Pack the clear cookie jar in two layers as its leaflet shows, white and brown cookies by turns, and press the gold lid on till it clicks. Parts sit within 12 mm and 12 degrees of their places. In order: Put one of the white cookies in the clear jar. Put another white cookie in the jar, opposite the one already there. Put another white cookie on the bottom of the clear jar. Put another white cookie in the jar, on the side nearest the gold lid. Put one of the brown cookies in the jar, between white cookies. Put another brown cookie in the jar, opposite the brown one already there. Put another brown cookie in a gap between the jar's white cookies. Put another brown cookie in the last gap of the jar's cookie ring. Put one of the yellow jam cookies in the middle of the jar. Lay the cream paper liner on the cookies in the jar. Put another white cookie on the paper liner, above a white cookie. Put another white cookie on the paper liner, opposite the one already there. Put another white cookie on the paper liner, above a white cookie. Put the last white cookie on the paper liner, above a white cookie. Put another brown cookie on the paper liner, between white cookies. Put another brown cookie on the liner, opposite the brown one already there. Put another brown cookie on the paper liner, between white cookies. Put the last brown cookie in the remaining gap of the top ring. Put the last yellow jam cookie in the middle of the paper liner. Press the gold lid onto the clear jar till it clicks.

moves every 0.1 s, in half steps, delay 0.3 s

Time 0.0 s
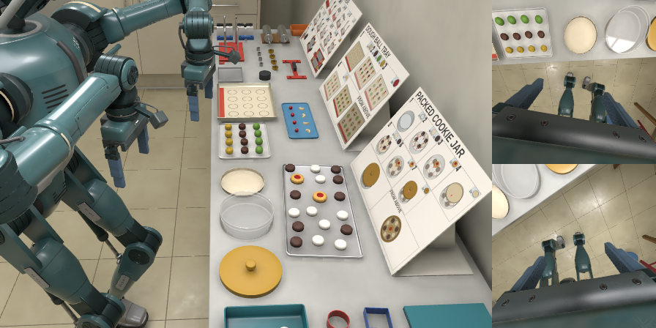C537 R444645439499600500478500402110e417600369 L476646505500600500478500402110e465598579

hold
B502502496
B509508484
B518515469
B526521454
B532525443
B536528437
B538530434
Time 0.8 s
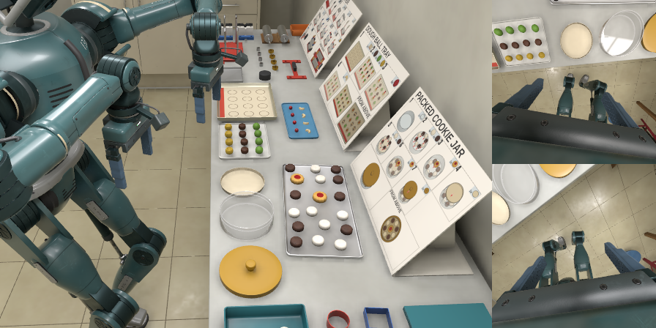C537 R447645437500600500469500405110e414600370 L485646500500600500470500405110e481598575

B537529434
B534527439
B529523448
B522518461
B514511475
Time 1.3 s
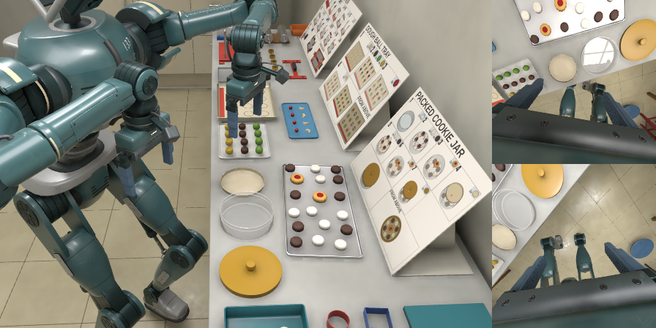C537 R456645429499600500447500415110e407600373 L508646482500600500447500415110e522598555

B505504490
hold
hold
hold
hold
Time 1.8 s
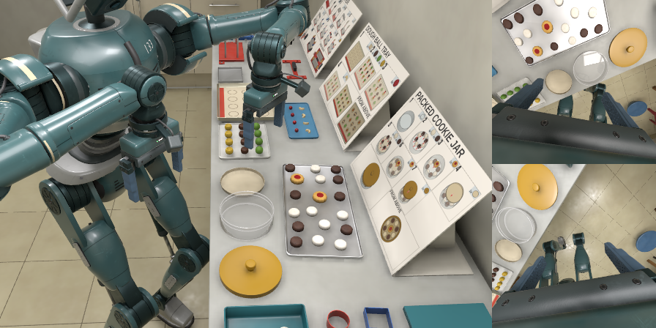C537 R458645426499600500440500420110e405600374 L515646474500600500440500420110e534598546

hold
hold
R500504500 L500504500
R500518500e500518500 L500518500e500518500
R500534500e500536500 L500534500e500536500
R500546500e500546500 L500546500e500546500
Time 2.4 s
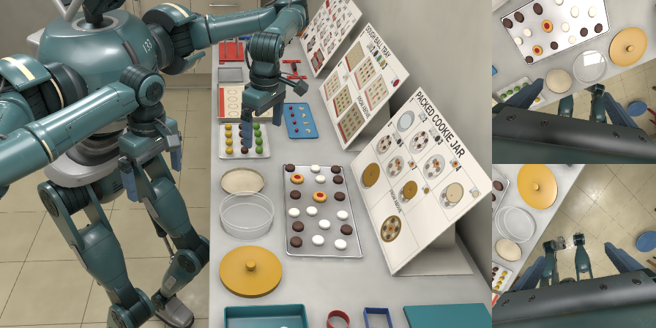C537 R458645426499600500440500420110e405600374 L514646474500600500441500420110e534598546

R500548500e500546500 L500548500e500546500
R500548500e500544500 L500548500e500544500
R500538500e500540500 L500538500e500540500
R500522500e500526500 L500520500e500526500
R500506500
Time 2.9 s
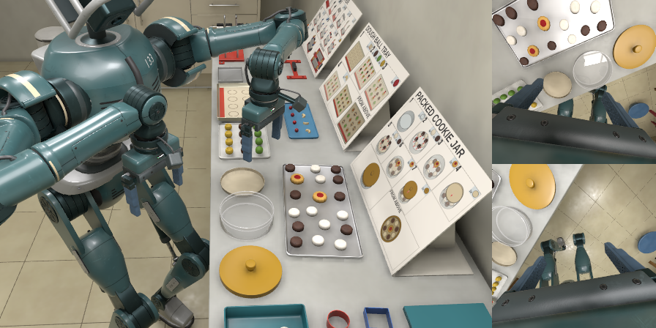C537 R458657426499600500440500420110e405611374 L514658474500600500441500420110e534609546

hold
hold
hold
hold
R494490494 L504492498500498500460
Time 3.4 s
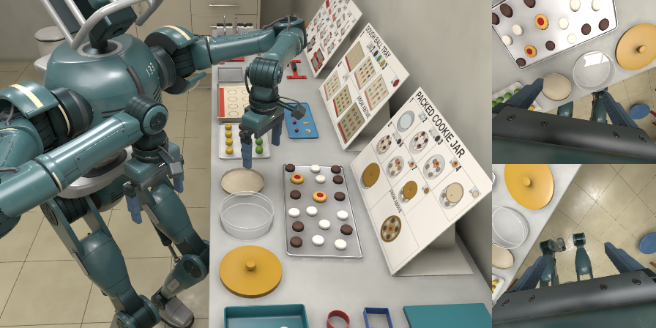C537 R458660426499600500440500420110e405615374 L514661474500600500441500420110e534613546

R489476487 L508486497500498500460
R482456477 L517498493500496500460
R476442468 L529518492500494500460
R475434464 L541544487500490500460
R473432464 L547564483500486500460
R472434466e455466507 L547576483500486500500
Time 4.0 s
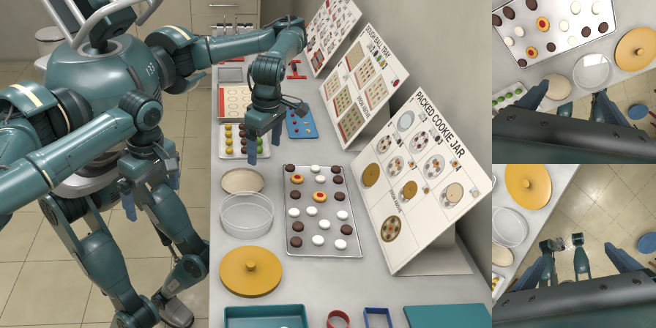C537 R455653423500600500440500420110e399612373 L517660473500600500443500418082e534613546

R472436466e447456510 L547580485500486500500
R473434464e455460513 L543578487500486500500
R474438466e463468511 L535572487500488500500
R480452474e471476510 L525556490500490498500
R487468483e479478510 L516534495498494498500
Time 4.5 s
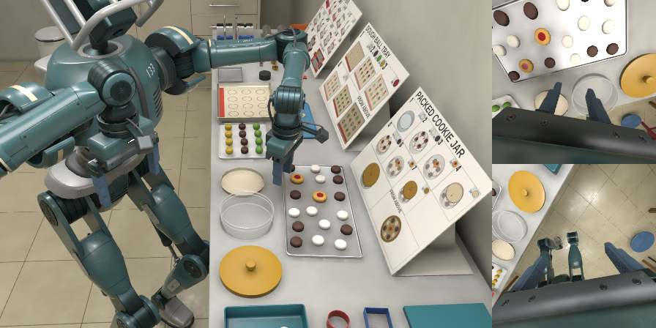C537 R447634413500600500440500420110e387603375 L530679469499600500453500411038e536622543

R495484492e487486507 L508516499
hold
hold
hold
hold
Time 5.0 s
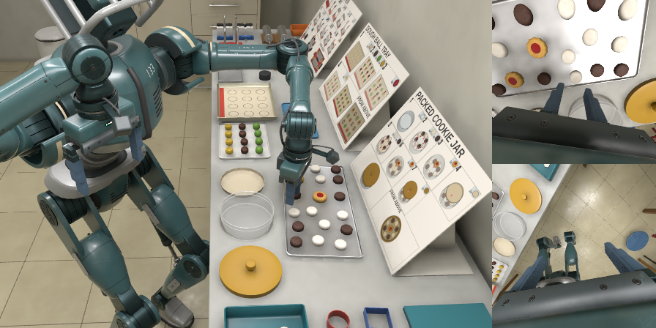C537 R444624408500600500440500420110e382599377 L535690468500600500459500409038e536626542

R500500500 L502512498
L504526496
L504540496
L502546496
L502540496e500508494
L500528498e498504494
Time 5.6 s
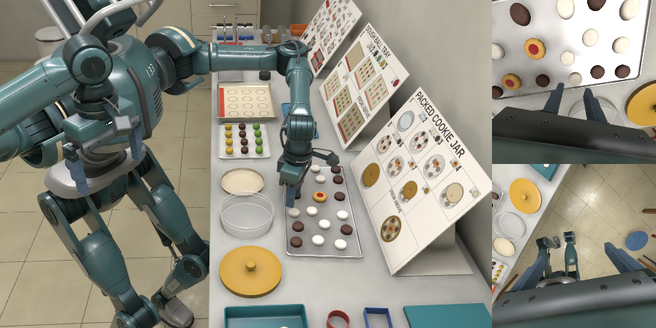C537 R444625408499600500440500420110e382599377 L536693467500600500459500409038e536629541

L500512500
hold
hold
L500498500500500500490
hold
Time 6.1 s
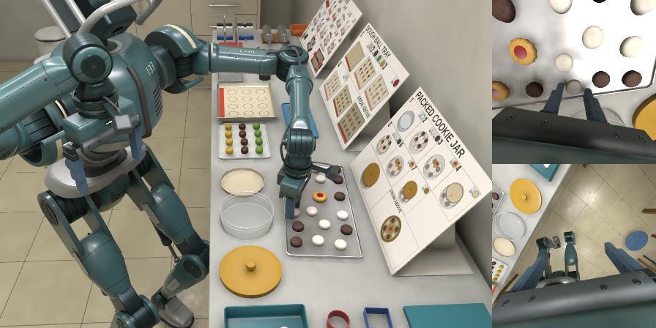C537 R444625408499600500440500420110e381598377 L536701467500600500459500409038e536631540

hold
hold
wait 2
L500484500
L498464500500496500500
L484448495500484500500
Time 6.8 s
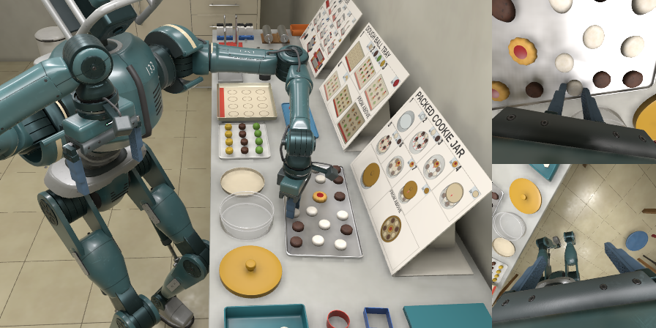C537 R444625408499600500440500420110e381598377 L536701467500600500459500409029e536630540

L467444492500470500500
L451454486502464500500
L443466484502462500500
L437478483500464500500
L439488483500466502500
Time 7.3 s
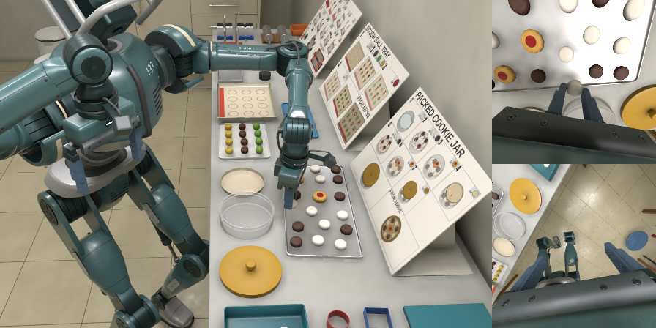C537 R444625408499600500440500420110e381598377 L531689465500600500474500403029e536625539

L451502486500474502500
L471514492500484500500
L486514497500492500500
hold
L500500500
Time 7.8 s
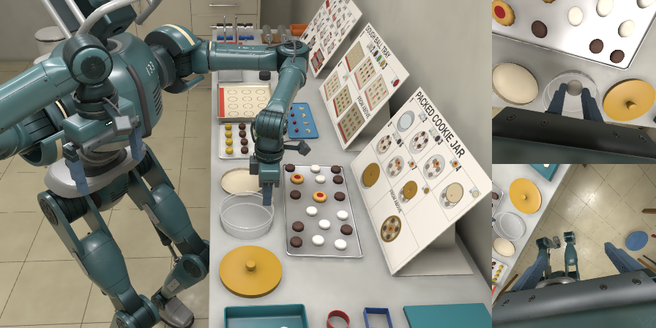C537 R444625408499600500440500420110e381598377 L516686461500600500503500400029e535625533

hold
L502502500
L504512498
L506524498
L506536498
L502544500
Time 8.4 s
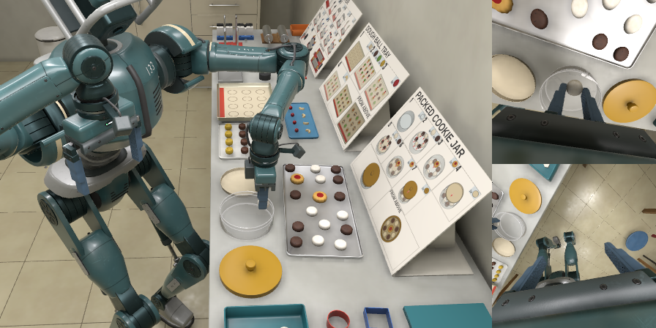C537 R444625408499600500440500420110e381598377 L516689461500600500505500400029e535626532

L502540500
L504532500e500506500
L504524500e500504500
L502518500498500500503
L500510500
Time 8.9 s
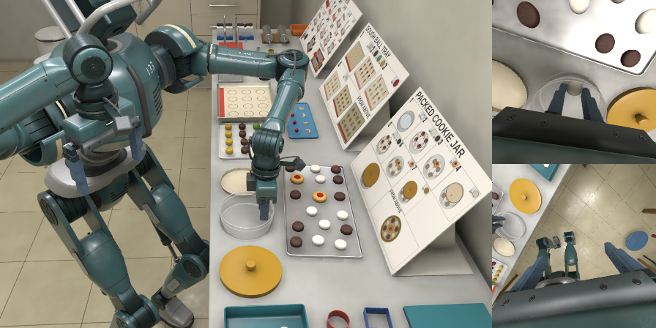C537 R444625408499600500440500420110e381598377 L517699461500600500505500400029e535630532

hold
hold
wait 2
L500484500
L500464500
L502438500500502500500
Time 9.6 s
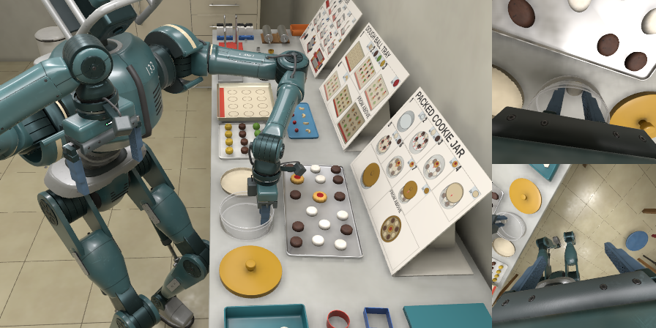C537 R444625408499600500440500420110e381598377 L517701461500600499505499400032e535631532

L510422501502504500506
L533436508502508500500
L557464512500514500500
R500500500 L581490518500518500500
L597508521500520498500
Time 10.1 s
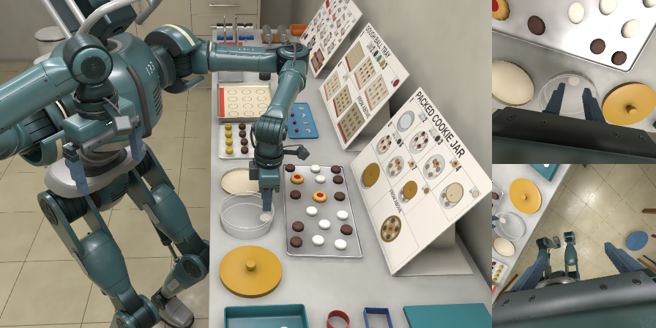C537 R444625408499600500440500420110e381598377 L520686461500600500502500400038e536624534

L599526521500522498500
L591536519502520500500
L563538513502514500500
L534530506500508498500
L514516503498504498500
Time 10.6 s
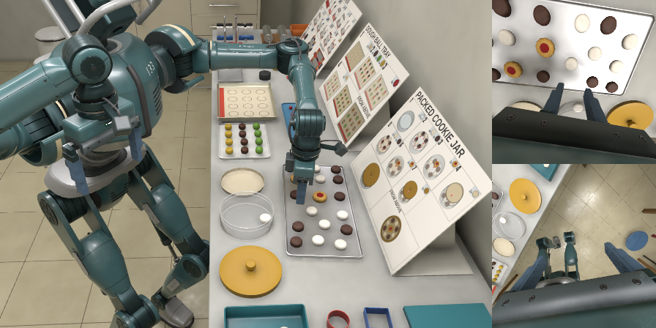C537 R444625408499600500440500420110e381598377 L545689467500600500483500401038e536626540

hold
L500502500
hold
hold
hold
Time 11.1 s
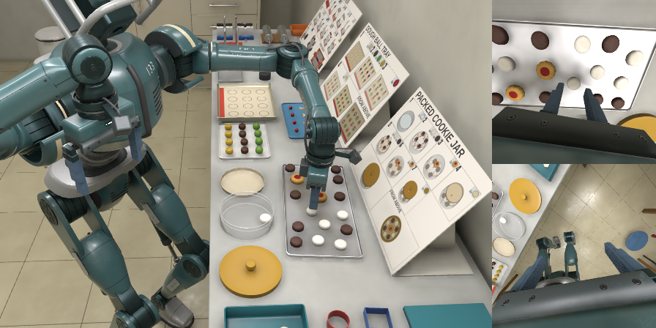C537 R444625408499600500440500420110e381598377 L549693468500600500479500402038e536628541

hold
L498500500
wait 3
L502508500
L502518500
L500530500
L500536500
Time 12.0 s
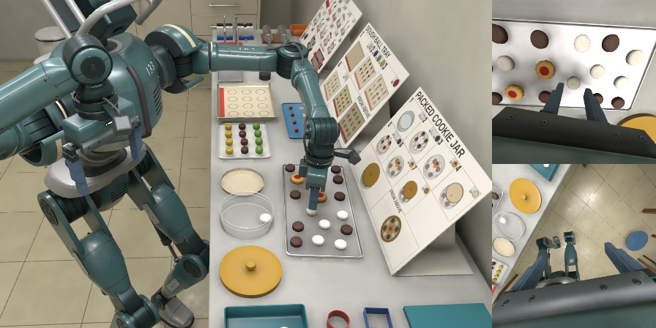C537 R444625408499600500440500420110e381598377 L549693468501600500479500402038e536628541

L502530500
L502520500
L500508500
hold
L500500500500500502490
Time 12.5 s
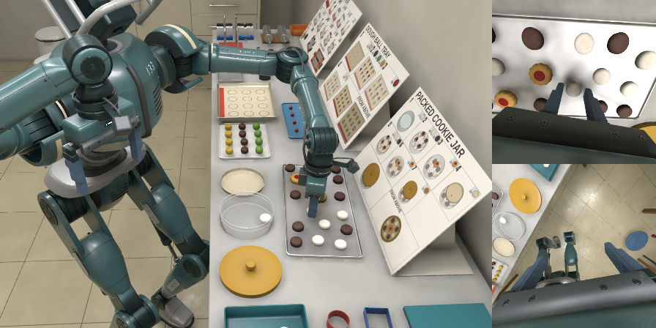C537 R444625408499600500440500420110e381598377 L549701468500600500479500402038e536632540

L500500500
hold
hold
L500500500500500498497
hold
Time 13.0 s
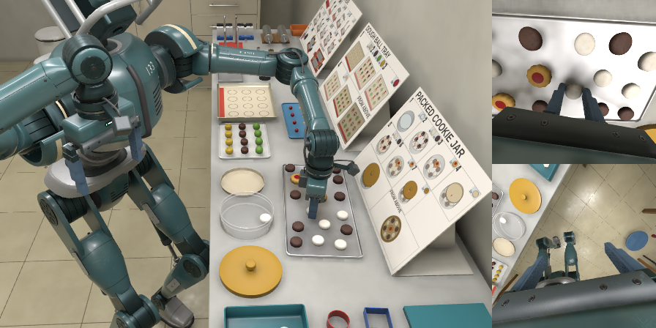C537 R444625408499600500440500420110e381598377 L549702468500600500479500402029e536632540

L500500500500500500496
L500500500500500502508
Le500494500
hold
hold
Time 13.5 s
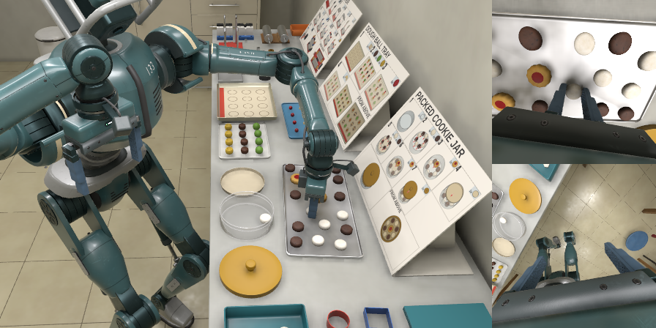C537 R444625408499600500440500420110e381598377 L549702468500600500479500402029e536632540

hold
hold
L500482500
L496462500
L478442496500496498500
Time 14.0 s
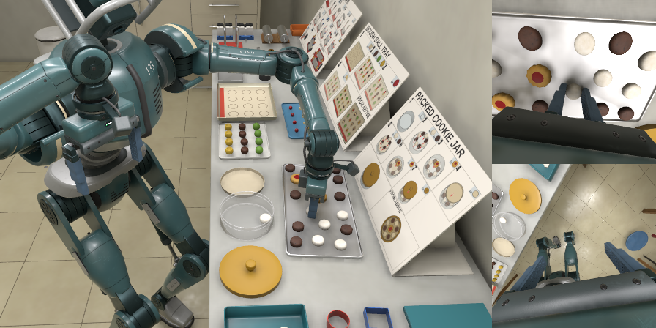C537 R444625408499600500440500420110e381598377 L549702468500600500479500402029e536631540

L456432493502492500500
L430438491502488500500
L409456487500486500500
L397470486500486500500
L393480484500486502500e498486470
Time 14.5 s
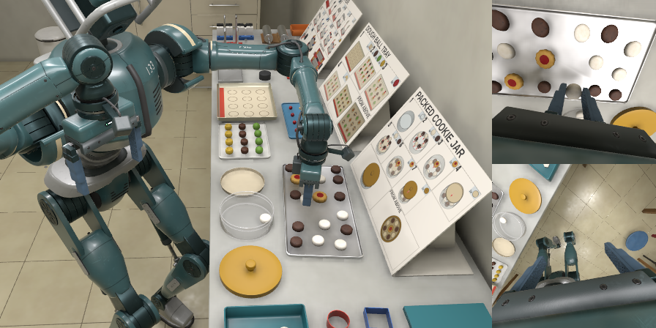C537 R444625408499600500440500420110e381598377 L540687466500600500485500401029e536625541

L391488484500486502500e497484462
L393496486500486500500
L395510486500486500500
L405522487500488502500
L432528491500492502500
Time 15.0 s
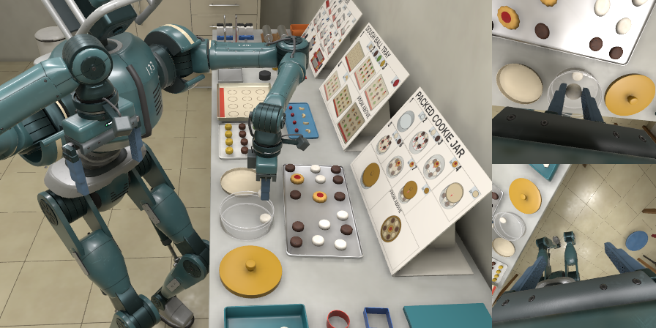C537 R444625408499600500440500420110e381598377 L511682462501600500498500400029e535621532

L462526493500496500500
L484516497500498500500
L496506500
hold
hold
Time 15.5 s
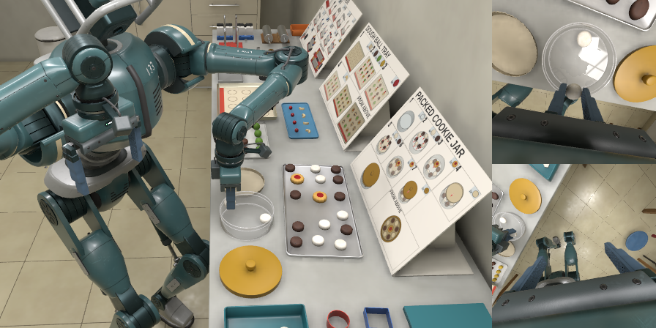C537 R444625408499600500440500420110e381598377 L495688460501600500505500400029e534624523

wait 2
L500512500
L500528498500498502500
L498540498
L498544500
L496540500
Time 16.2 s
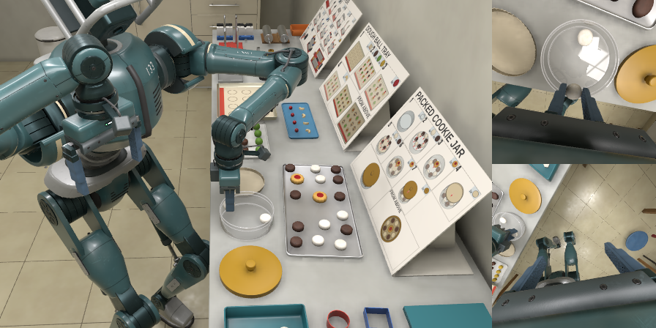C537 R444625408499600500440500420110e381598377 L495691460500600500505500400029e534626523

L496530500
L498522500
L498516500500500500510
L500510500500500500504
hold
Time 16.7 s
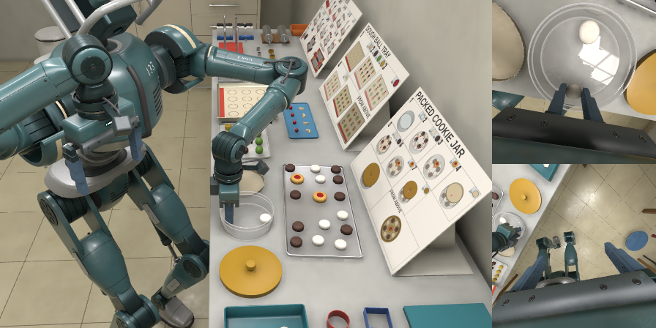C537 R444625408499600500440500420110e381598377 L494700460500600500506500400029e533631522

L500500500
hold
hold
hold
hold
hold
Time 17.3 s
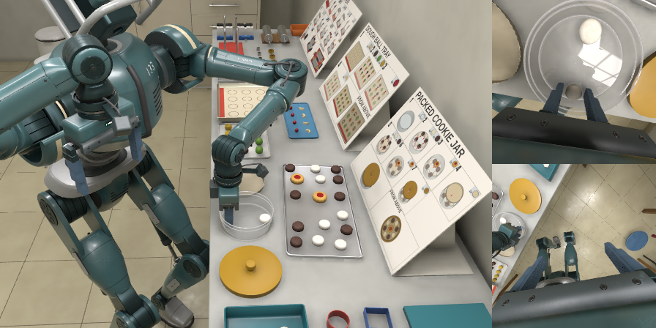C537 R444625408499600500440500420110e381598377 L494702459500600500506500400036e533632521

hold
L500482500
L502460500
L506432498500496500500
L512416497500490500505
L537424487500482500500
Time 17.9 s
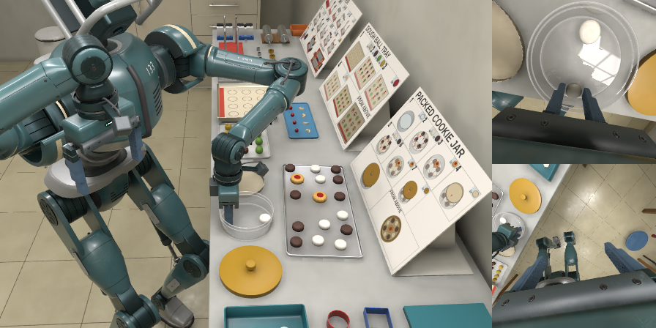C537 R444625408499600500440500420110e381598377 L494697459500600500506500400033e534630522

L564446479500472500500
L584472472500466500500e500480506
L595492467500464498500
L597504465500462498500
L597510467500460500500
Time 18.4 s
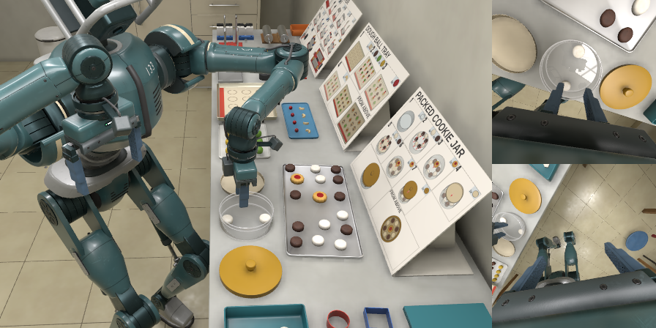C537 R444625408499600500440500420110e381598377 L507681455500600500526500403038e534621525

L597516467500462500500
L597524467500462498500
L593536469500462498500
L586544470498466498500
L562544478498476498500
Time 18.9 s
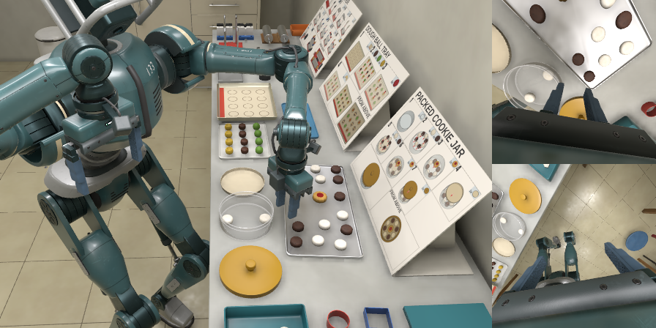C537 R444625408499600500440500420110e381598377 L534684446500600500559501419038e533624521

L537534487500486498500
L517518493500494498500
L504508496
hold
hold
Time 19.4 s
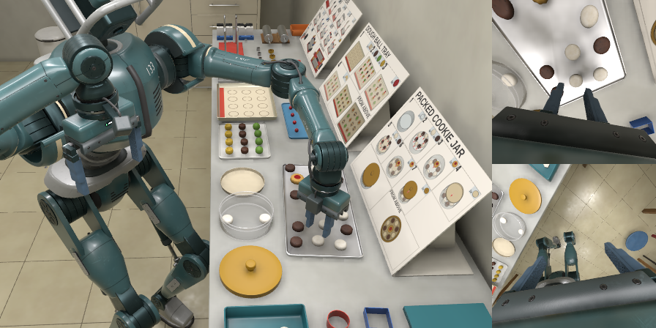C537 R444625407499600500440500420110e381598377 L549692442500600501574500433038e531629513

L498510500
L498520498
L498530498500500498500
L500534498
L500530498
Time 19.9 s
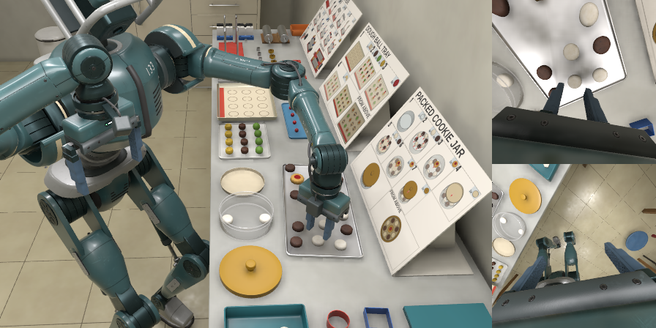C537 R444625408499600500440500420110e381598377 L549695441500600500574500433038e531630513

L500520500
L500510500
hold
hold
L500500500500500500490
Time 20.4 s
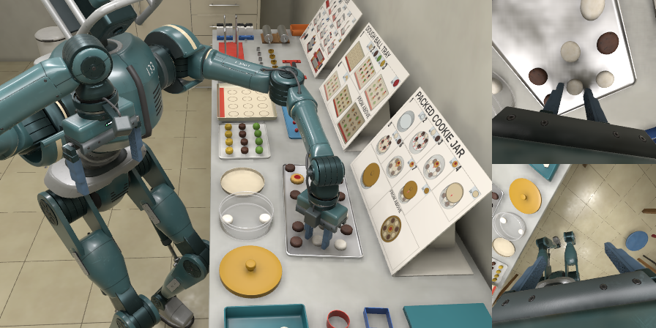C537 R444625408499600500440500420110e381598377 L549702441501600500574499433038e530633512

hold
hold
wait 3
L500486500
L498468502500498500500
L487448509498488500500
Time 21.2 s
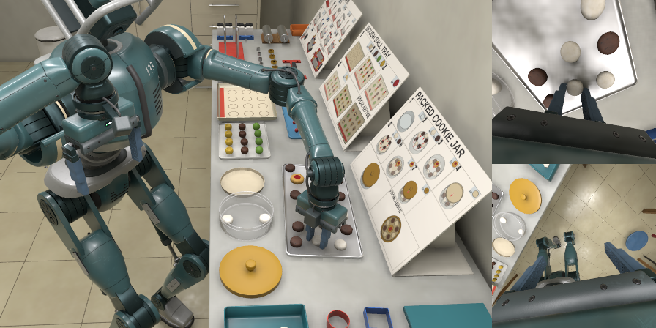C537 R444625408499600500440500420110e381598377 L549702441501600500574499433029e530633512

L473436518500478500500
L456440531500470500500
L439454542500466502500
L432470547500466502500e512476553
L432480549502466502500e509476547
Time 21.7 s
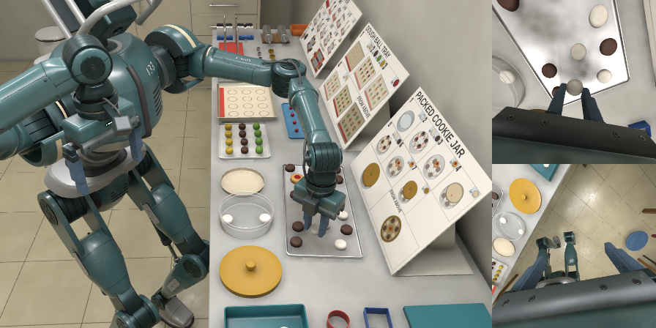C537 R444625408499600500440500420110e381598377 L544690444502600500581499442029e533626519

L430486549502466502500e507488543
L430490547500464500500e505494538
L430496549500464500500e503494534
L428500549502466502500e502496528
L426512549502466502500e502502524
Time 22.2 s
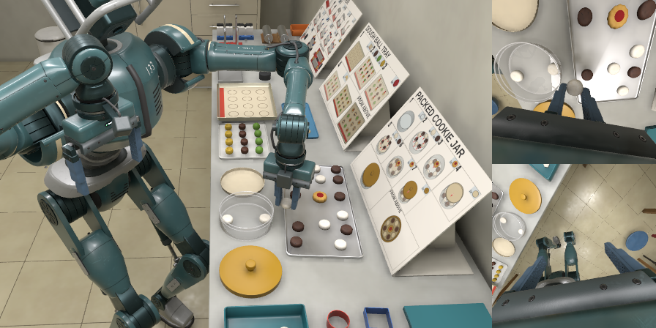C537 R444625407499600500440500420110e381598377 L526682456501600500596499471029e535622531

L432524547500468502500e501508518
L453528533500478502500
L473524518500488502500
L487514507
L496504502502498500500
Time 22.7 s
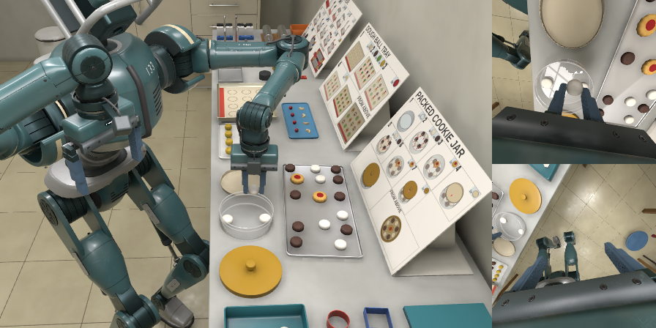C537 R444624408499600500440500420110e381598377 L507685469501600500600499502029e536622538

hold
hold
L502512498
L504526496
L502538498
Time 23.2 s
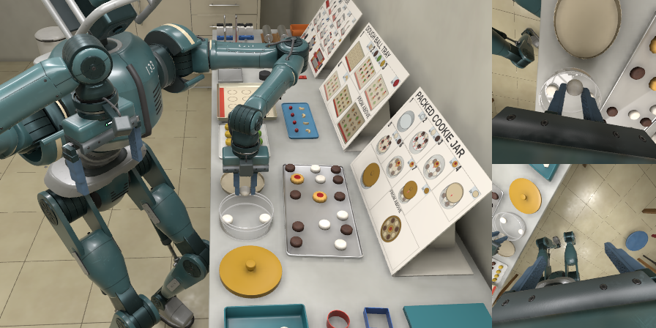C537 R444625407499600500440500420110e381598377 L505688470501600500600499506029e536623538

L500544500
L500540502498502500500
L500532504
L500524502
L500518502500500500503
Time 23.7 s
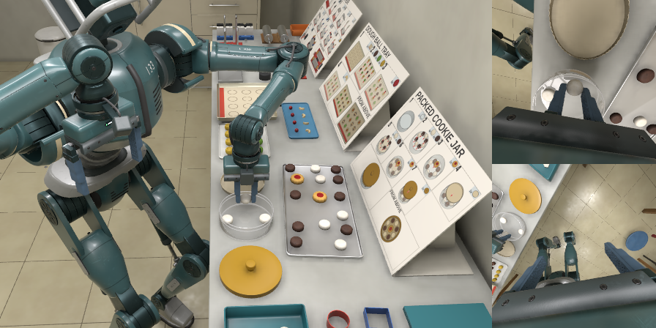C537 R444625408499600500440500420110e381598377 L505697470500600501600500505029e536628537

hold
L500502500
hold
hold
hold
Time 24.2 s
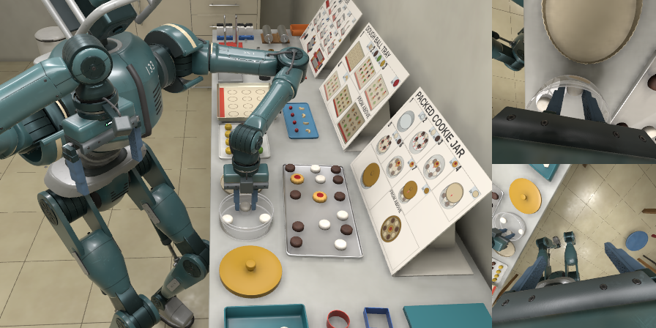C537 R444625408499600500440500420110e381598377 L505702471500600500600500505032e536631537

hold
L500486500
L500466500
L502440500
L508420499500500500506
L527426492
L549444486
L574468477
